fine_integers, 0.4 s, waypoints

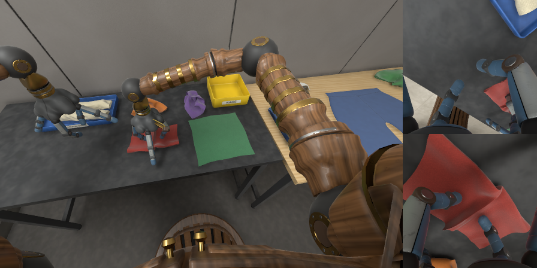R 574 141 19, 0 0 -100, -1 100 0, 50, tips 0 -33 179, 146 0 157, 0 37 179, -146 0 158. L 590 418 134, 0 0 -100, 100 0 0, 40, tips 0 30 179, 146 0 158, 0 -30 179, -146 0 157. Base. Head -10 54. Camera 108 -9 646, 58 -10 -81, -17 -99 0
57395,14060,1901,93,-31409,33,5042,0,-3321,17887,14605,-15,15745,33,3680,17856,-14594,-5,15769,58987,41764,13414,-22186,-22158,15,3993,0,2994,17892,14576,-12,15763,-22,-2959,17866,-14565,5,15749,0,0,0,-1725,9423

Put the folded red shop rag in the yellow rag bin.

57390,14061,1627,94,-31398,8,3690,0,-2535,17874,14566,-17,15788,32,3111,17864,-14590,-5,15781,59005,41785,13389,-22186,-22158,19,3994,0,3004,17892,14523,-13,15799,-23,-2933,17867,-14542,6,15795,-3,-10,-3,-1721,9423
